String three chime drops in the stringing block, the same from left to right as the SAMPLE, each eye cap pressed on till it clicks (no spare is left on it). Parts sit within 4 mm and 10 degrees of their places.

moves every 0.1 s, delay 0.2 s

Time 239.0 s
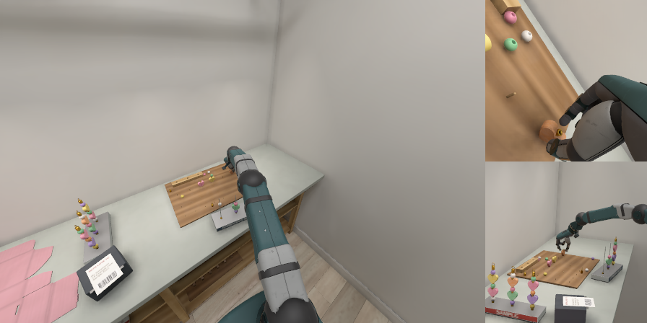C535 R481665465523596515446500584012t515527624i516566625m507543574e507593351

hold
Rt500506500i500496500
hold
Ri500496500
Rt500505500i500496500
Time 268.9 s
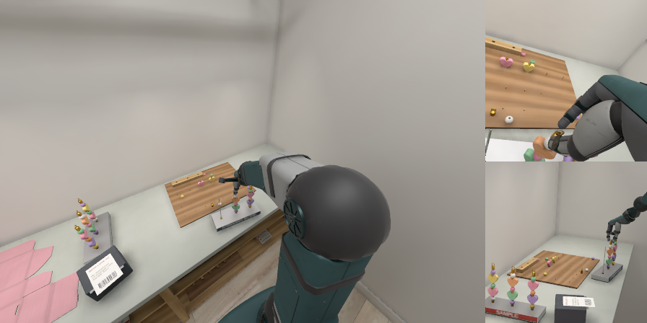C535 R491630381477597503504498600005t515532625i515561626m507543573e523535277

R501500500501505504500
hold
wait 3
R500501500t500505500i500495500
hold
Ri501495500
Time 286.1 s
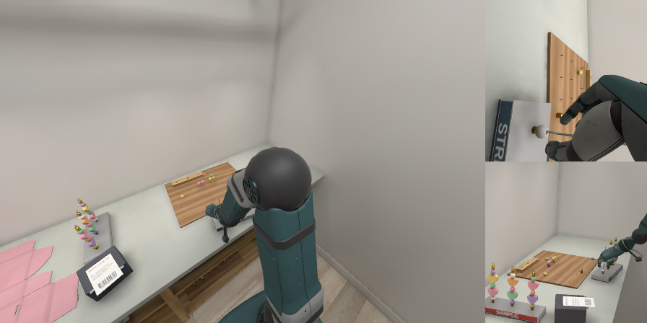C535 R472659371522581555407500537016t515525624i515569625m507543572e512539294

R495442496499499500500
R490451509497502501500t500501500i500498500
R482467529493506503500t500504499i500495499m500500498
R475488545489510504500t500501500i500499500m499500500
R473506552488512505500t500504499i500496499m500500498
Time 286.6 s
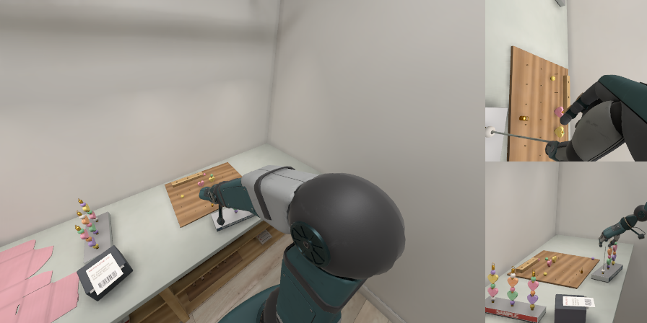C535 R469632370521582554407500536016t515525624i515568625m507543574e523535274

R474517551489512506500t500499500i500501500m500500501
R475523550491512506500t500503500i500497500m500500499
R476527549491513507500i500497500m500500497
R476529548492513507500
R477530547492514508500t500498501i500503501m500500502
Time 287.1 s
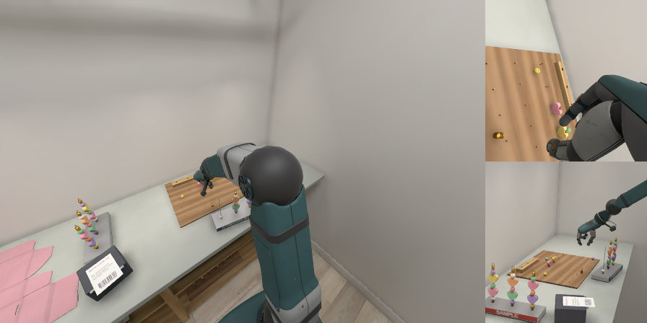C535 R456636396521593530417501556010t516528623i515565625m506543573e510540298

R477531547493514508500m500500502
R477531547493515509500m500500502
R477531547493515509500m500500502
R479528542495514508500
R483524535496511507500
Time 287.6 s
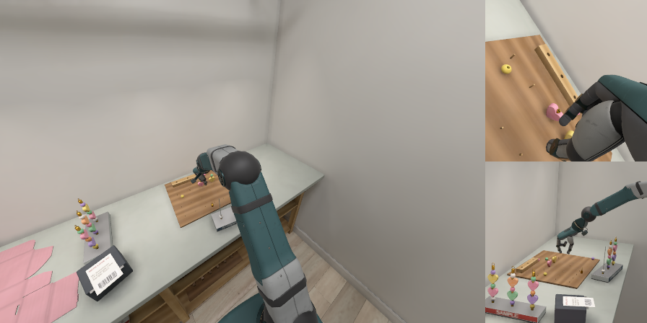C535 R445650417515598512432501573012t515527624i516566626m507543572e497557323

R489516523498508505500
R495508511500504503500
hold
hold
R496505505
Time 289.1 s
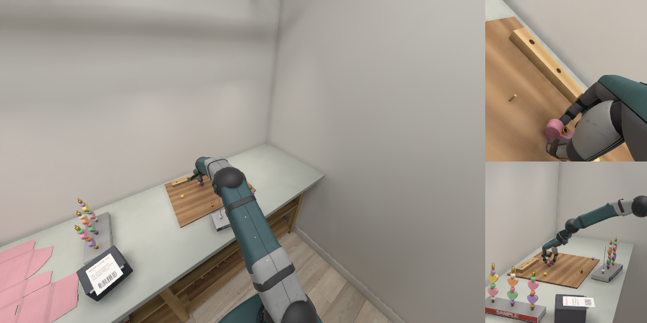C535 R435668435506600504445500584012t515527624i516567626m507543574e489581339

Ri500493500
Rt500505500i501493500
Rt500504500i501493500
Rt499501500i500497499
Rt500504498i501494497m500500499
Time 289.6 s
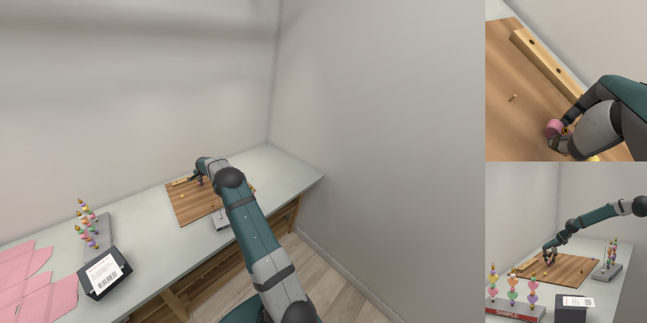C535 R435668435506600504445500584002t516533625i516559627m507543574e489581339

Rt500505498i501493497m500500497
Rt501507498i501492498
R500500500m500500497
Rm500500497
Rm500500497
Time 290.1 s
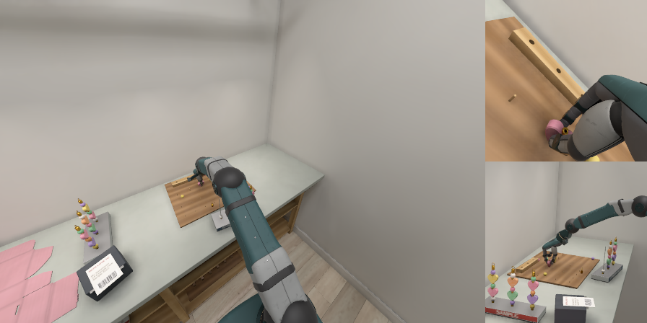C535 R435668435506600504445500584001t515534624i516558626m507543572e489581339

hold
R500498500m500500497
R500489500
R501478499
R504469494
R508467488
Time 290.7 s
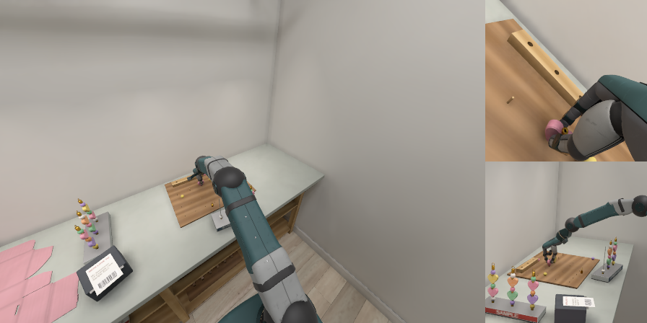C535 R435666435506600504445500584001t515534624i516557626m507543567e489580338

R515470476
R522474464
R526476458500501500500
R527477457
R527479457
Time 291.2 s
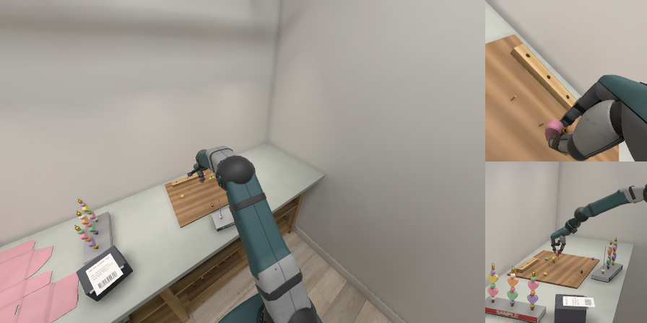C535 R442650423506600504445499584001t515534624i516557626m507543566e495565329

R527478456
R527478456499501500500
R527478457
R527478457
R527478457499501499500
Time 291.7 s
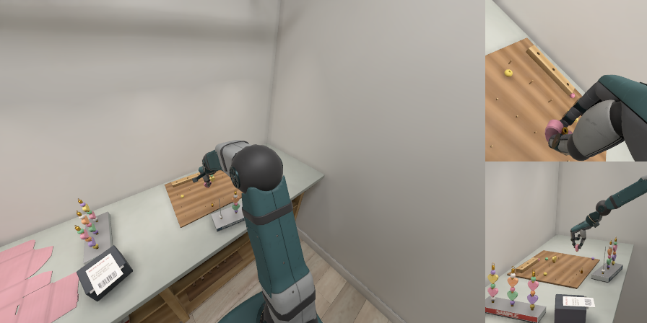C535 R454640403505600505446499584001t515534624i516557626m507543566e505546309

R527478457
R526478458
R522482465
R516486474499501500500
R509493486
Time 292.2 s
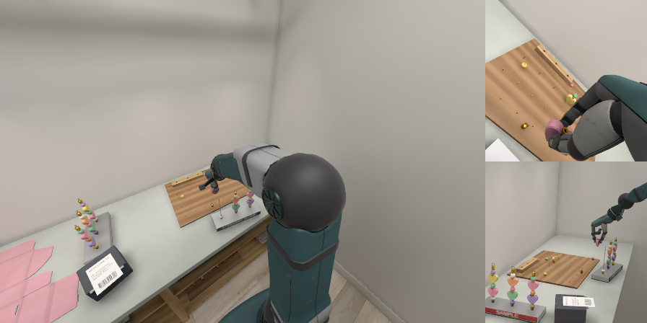C535 R469628379506600505447499585001t515534624i516557626m507543566e518536286

hold
hold
hold
hold
R502502497
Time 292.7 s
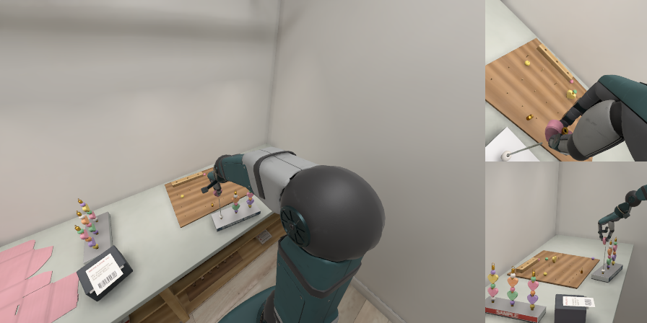C535 R472625374506600504448499586001t515534624i516557626m507543566e522535277

R503505494
R503507495
R501509498
R500514500
R500519500
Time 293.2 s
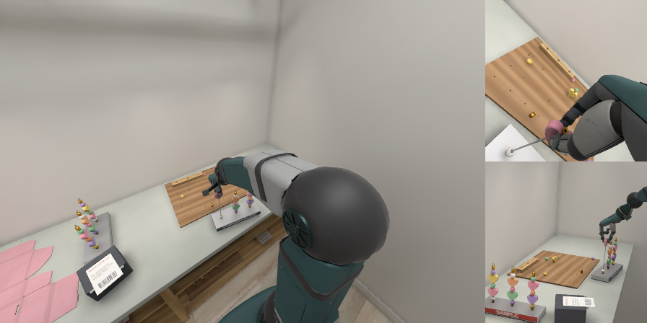C535 R473627373506600504448499586001t515534624i516557626m507543566e522535277

R501520500499502501500
R501517501498504502500
R501511501497509505500
R502505501496512508500
R502501500496515509500
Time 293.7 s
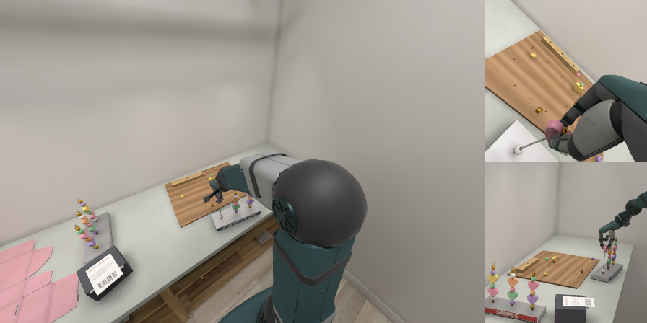C535 R473636373504600502452500588001t515534624i516557626m507543566e520535281

R502501501497515510500
R502501501497515510500
R503502500497515510500
R503502500498515510500
R503505500499514510500
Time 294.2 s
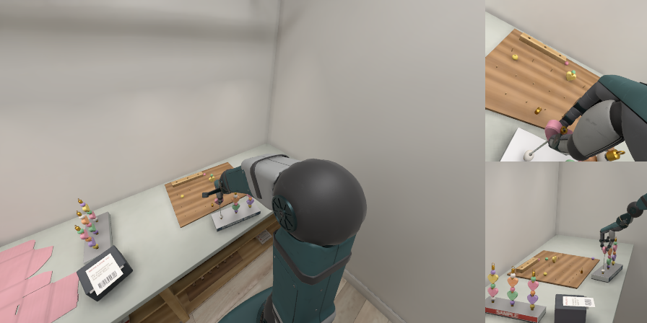C535 R473637373486599497476500597001t515534624i516557626m507543566e520535281

R502518500499509507500
R501534500
R500541500
R500538500500500500500
R500528499
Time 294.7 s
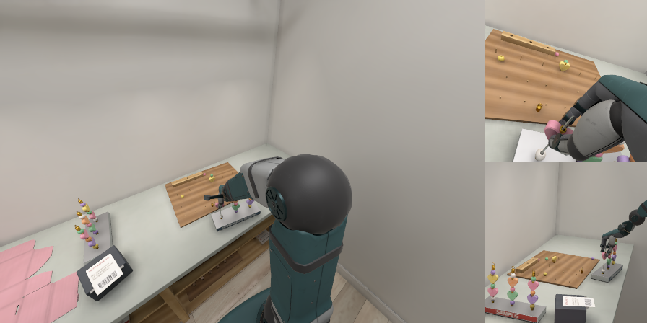C535 R473644373474597498492500600001t515534624i516557626m507543566e519536285

R500519500
R500509500
R501503500
hold
hold
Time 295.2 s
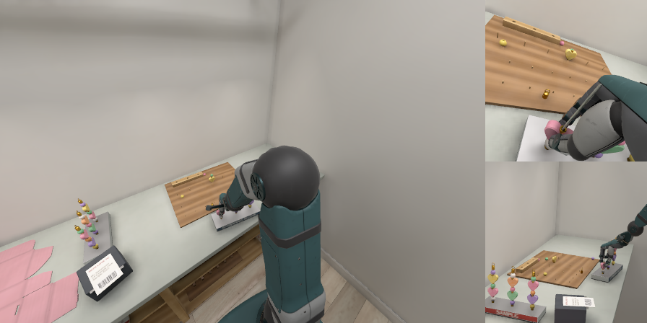C535 R473657373474597498492500600001t515534624i516557626m507543566e515539295

Rt501505499i501495499m500501500
Rt500502500i500498500m500501500
Rt500499500i500501500m500499500
Rt500497500i500503500m500499500
Rt500495499i499505499
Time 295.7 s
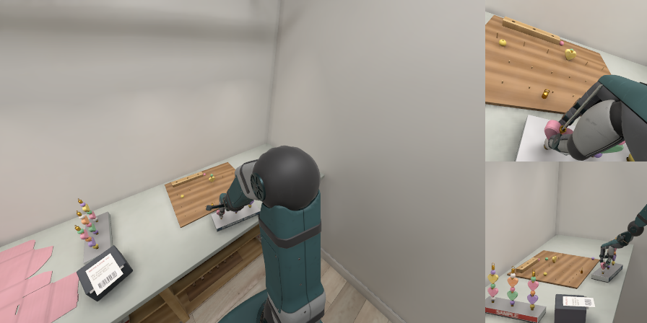C535 R473657373474597498492500600003t515533625i516558627m507544566e515539295

Rt500492500i499510499m500500502
Rt500496500i499507499m500499504
Rt500499500m500498504
R500498500t500499500i500502500m500499503
R500486500m500500502
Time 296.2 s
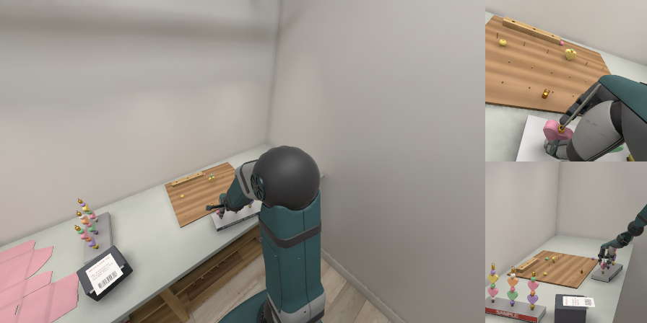C535 R473657373474597498492500600013t515526625i515566625m507543568e515539295

R500471500
R500456500m499501502
R500448502
R498449512500500499500
R495458525500499498500m500501501
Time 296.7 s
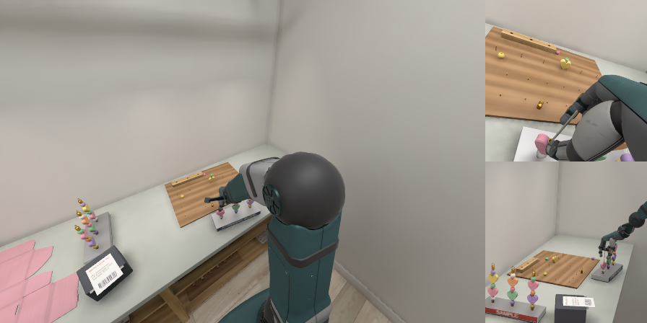C535 R473644373474597498492500600015t515525624i515568625m506542572e518536287

R492480540500498497500m500501501
R491501551500497496500m500501501
R491514556500497495500
R491517557501497496500
R490518555502497496500
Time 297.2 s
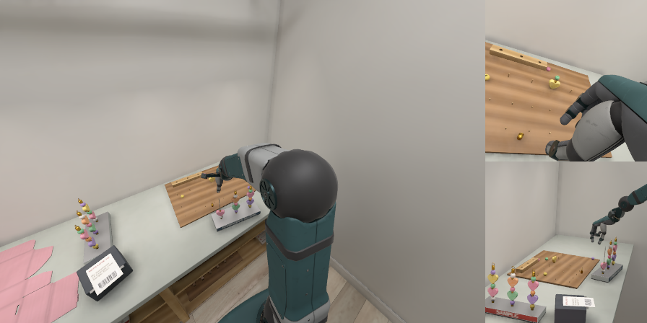C535 R470632390479598497489501599015t515525624i515569625m506543574e518537289

R489519555502497497500
R488522555501497497500
R487524554501498498500
R485525552502498499500
R484527550502499499500
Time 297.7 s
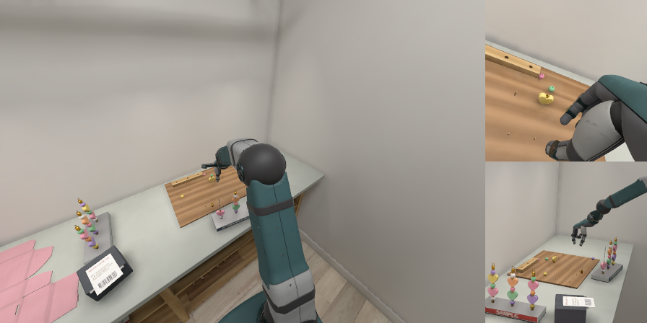C535 R465642418486599496483501599015t515525624i515569625m506543574e509549316

R483529549
R483530549501500500500
R482530549
R482529547502499500500
R484525540
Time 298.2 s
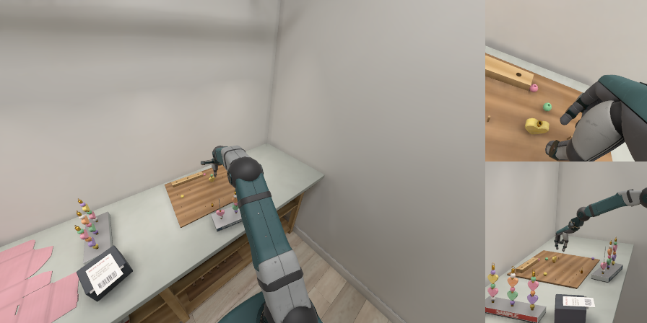C535 R456655443488599496482501598015t515525624i515569625m506543574e501571337

R488520531
R494511517
R498505507
hold
hold
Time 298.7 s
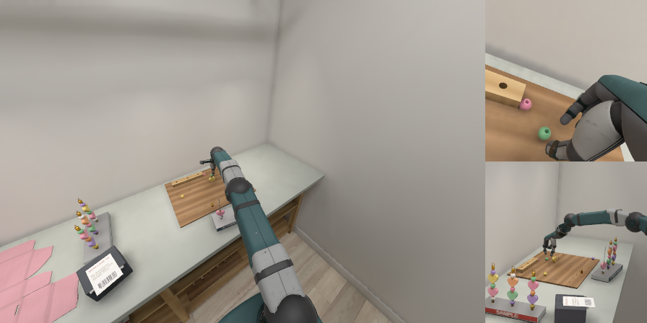C535 R451665459488599497481500598015t515525624i515569625m506543574e496602350

R495507500
R491513499500499500500
R491517499
R496515500
R499510500
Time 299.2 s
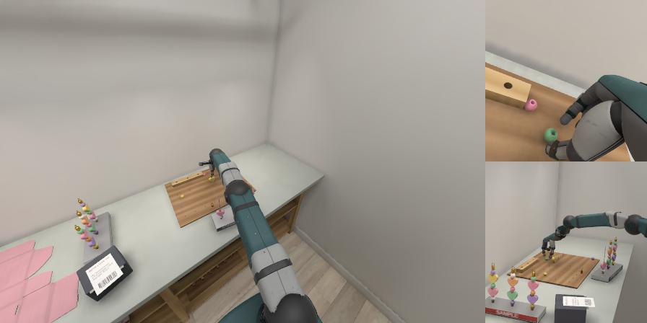C535 R448668459488599497480500598015t515525624i515569625m506543574e495605350

hold
hold
Rt500506500i500495500
hold
Ri500494500
Rt500505500i500494500
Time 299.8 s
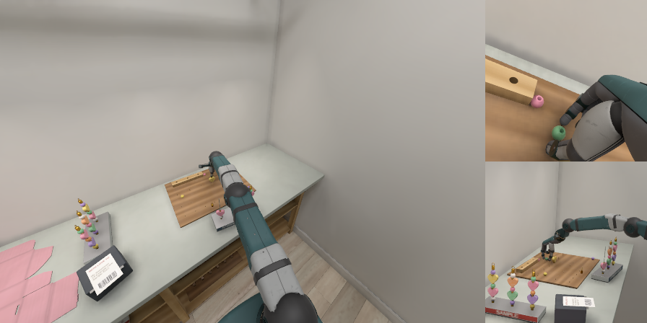C535 R448672459488599497480500598012t515527625i515566626m506543574e495608351

Rt500505500i500494500
Rt500505500i501494500
Rt501504498i501496498
Rt501506498i501494498m500500497
hold
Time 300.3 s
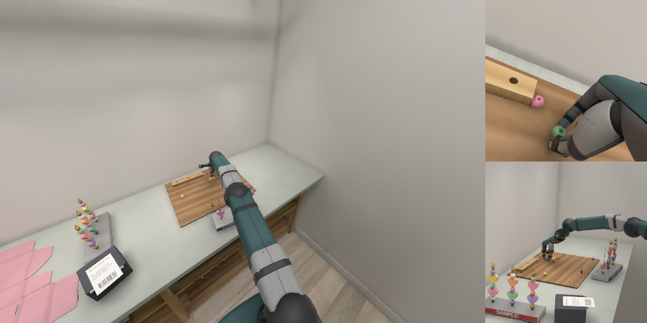C535 R448671459488599497480500598006t515531625i515561626m506543574e495608351

Rm500500497
Rm500500497
hold
Ri501496498m500500497
R500499500
R500489500
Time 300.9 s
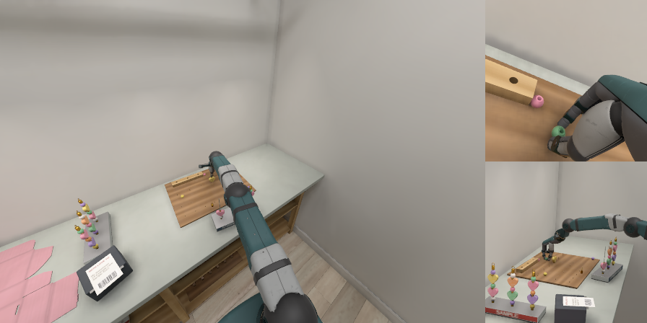C535 R448672459488599497480500598006t515531625i516560626m506544569e495608351

R500478499m500500498
R504475489
R509479478
R512480470
R515480463
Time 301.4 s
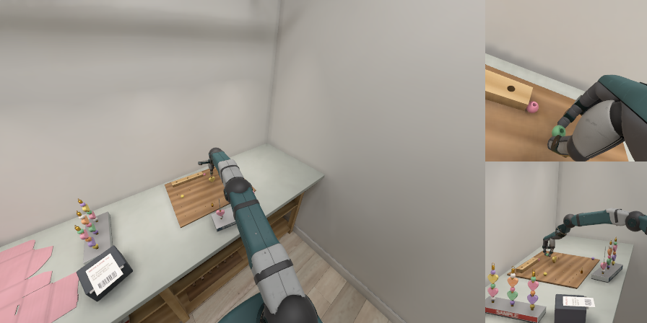C535 R449664456488599498480500598005t515531625i516560625m506544566e495601349

R517480456
R519479452
R519479451
R518480452
R518480452
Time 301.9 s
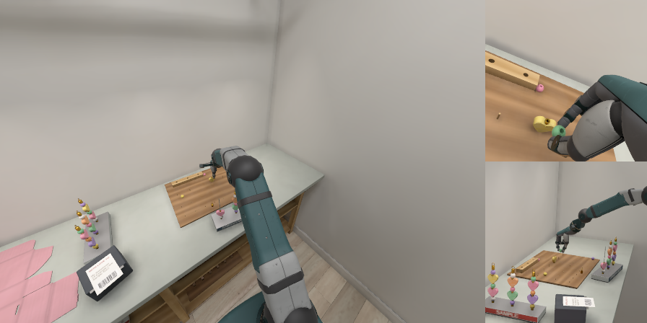C535 R457654436487599499480499598005t515531625i516560625m506544566e501569335

R517480452
R517479452
R516479451499499499500
R515480451
R513481451499499499500
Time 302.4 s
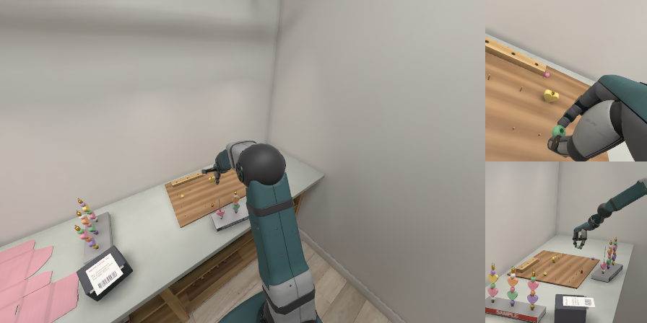C535 R466643411487599499480499598005t515531625i516560625m506544566e508548315

R511481451498498499500
R510481450
R509481451499498500500
R507484459499498500500
R505489471
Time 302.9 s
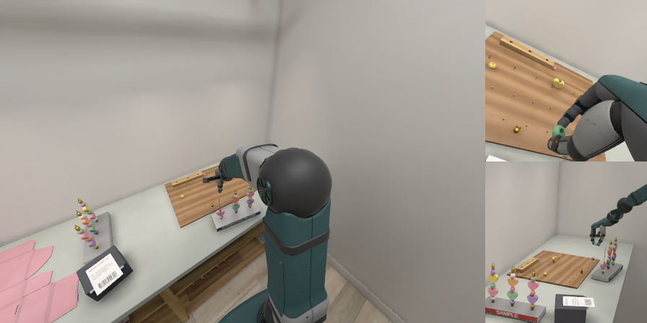C535 R472634388488599498478499597005t515531625i516560625m506544566e517537291

R502495485
R499498495499499499500
hold
hold
R500500500
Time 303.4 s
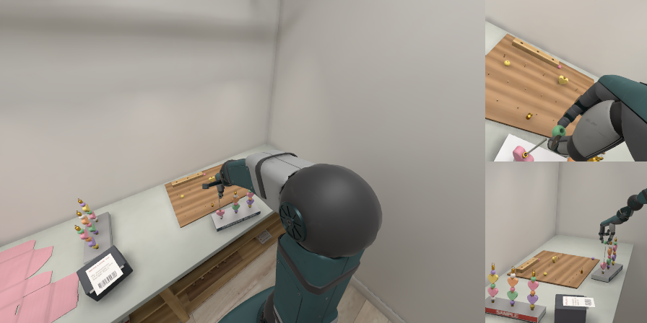C535 R474629375488599497475500597005t515531625i516560625m506544566e522535278

hold
R500500499
R499502497
R498503495500499500500
R497504494
R498504495500499500500
R499506497
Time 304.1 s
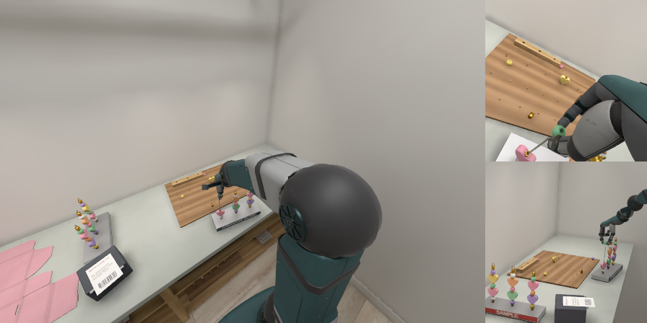C535 R474630374488599497474500597005t515531625i516560625m506544566e522535278

R499510499
R499520500
R500530500
R500538500
R500539500
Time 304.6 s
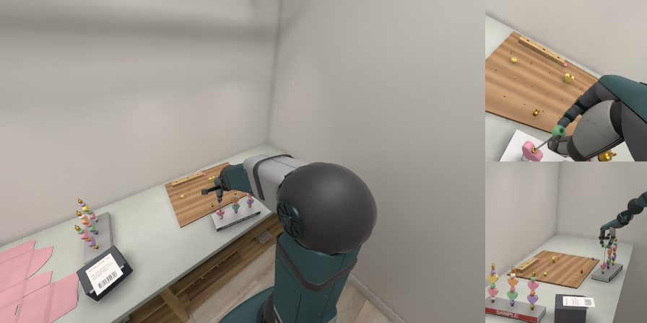C535 R473635373488599497474500596005t515531625i516560625m506544566e521535280

R500532500
R501521500t502506498i500496499
R501509499
hold
R500500500
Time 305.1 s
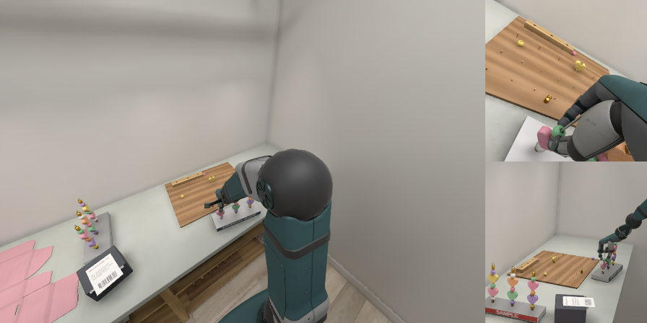C535 R473651372488599496474500596005t515532625i516560625m506544566e516537291

hold
Rt500504499i501497499
Rt500501500i500499500
Rt500499500i500501500
Rt500496500i499503500
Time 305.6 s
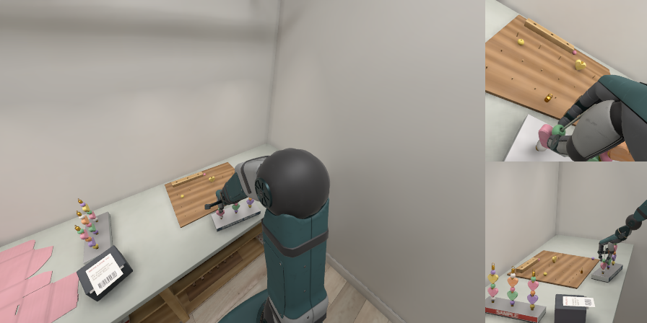C535 R473652372488599497474500596005t517532624i516561625m506544566e516537291

Rt500494500i500506500
Rt499495500m500500502
Ri500504500
Rt499499500m500500502
R502498501m500500502
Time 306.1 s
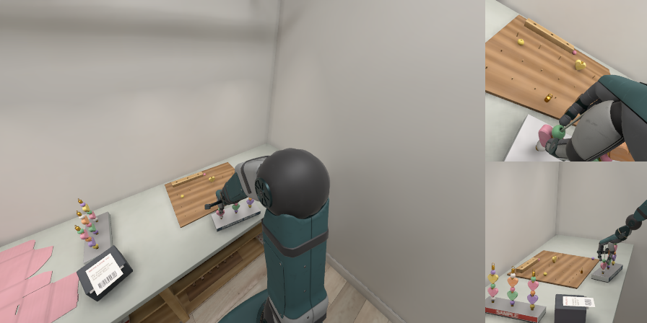C535 R473652373488599497474500596014t516527624i516567625m506544567e516537291

R508491505500502500500m500500502
R513485513500503499500t500501500i500499500m500500506
R508486528501501498500t500505499i500495499m500500503
R498493543501497496500t500501500i500499500m500500504
R488503550501494495500t500504499i500496499m500500501
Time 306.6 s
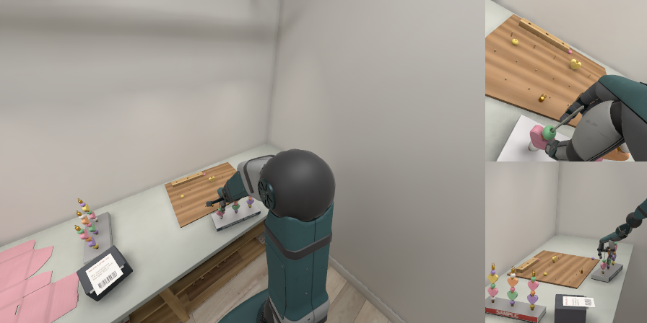C535 R476649375489599497476500597015t516526624i515569625m506544571e517537290

R482509551502493495500t500499500i500501500m500500501
R480511550503492495500t500503499i500497499m500500499
R479511549503492495500i500497500m500500497
R478511549503492495500
R478511549503492495500i500498500m500500497
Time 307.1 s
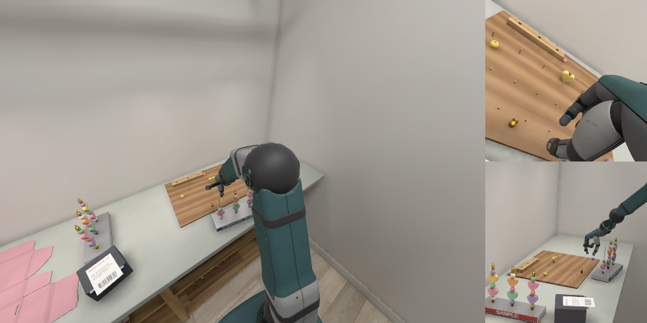C535 R470650398497600498467501594010t516529624i516565625m506543574e511544308

R478512549503492495500t499497501i499503500m500500502
R478512549503492495500i499504501
R479511549504492496500
R480510547504493496500m500500502
R483509539503494497500
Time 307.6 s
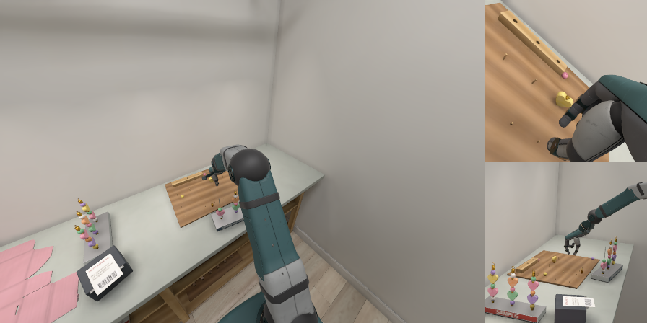C535 R460656424507600502454501589010t515529624i515565625m507543572e502559327

R487507528503495498500
R493503515
R497501505
hold
hold
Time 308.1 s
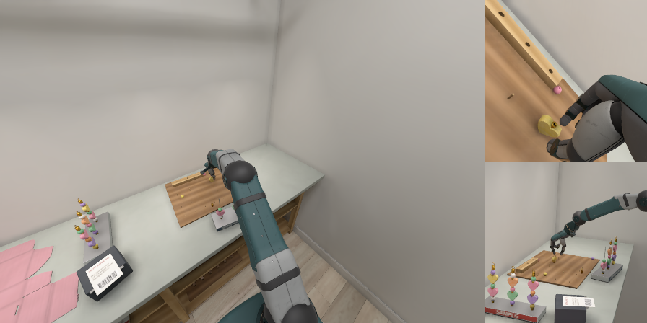C535 R453660441512599507446501584012t515528624i515567626m507543574e497575339

R500499500500500500500
hold
hold
R497505505
R494510510
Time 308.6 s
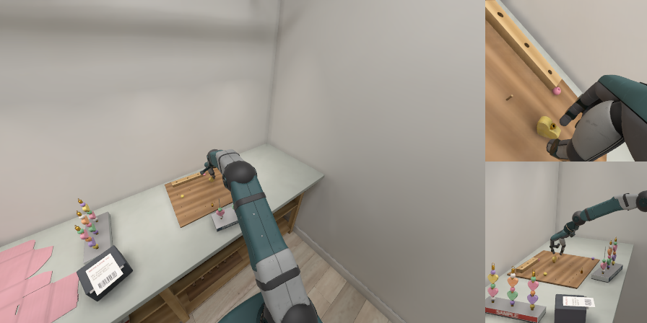C535 R452659441512599507446500584012t515528624i515567626m507543574e497575339

R493514510
R495514506
R498513502
R500513500
R500508500
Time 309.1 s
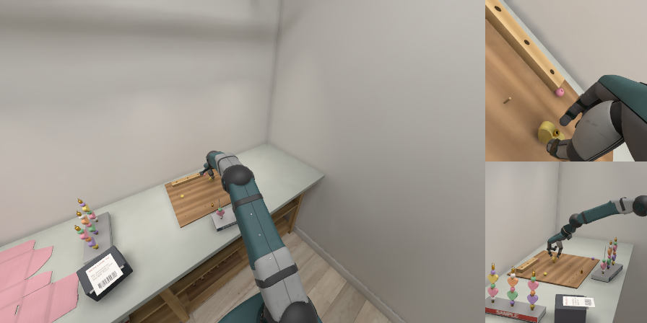C535 R451663444512599507446500584012t515528624i515567626m507543574e495582342

hold
hold
Rt500504501i501493500
hold
Rt500505500i501493500
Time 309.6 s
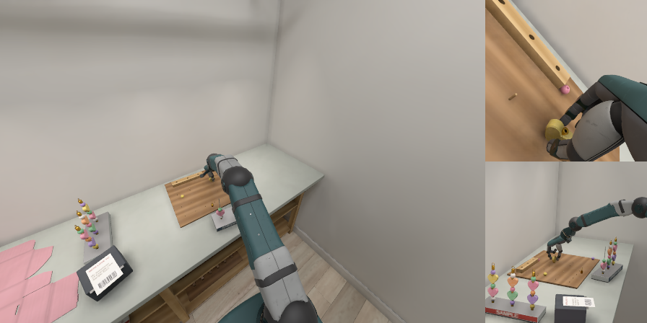C535 R450668445511599507446500584012t515528624i515567626m507543574e495583343

Rt500506500i501493500
Rt500506500i501494500
Rt500501499
Rt500504498i500494498m500500499
Rt501506498i501493497m500500497
